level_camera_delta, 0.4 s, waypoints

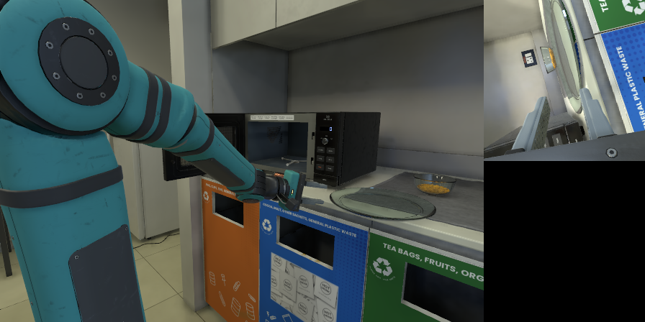R 236 236 758, 95 19 25, -18 98 -6, 37. Base. Camera 1187, 0 17 98, 100 1 0

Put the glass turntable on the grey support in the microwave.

R530540500504512482500 B500500500
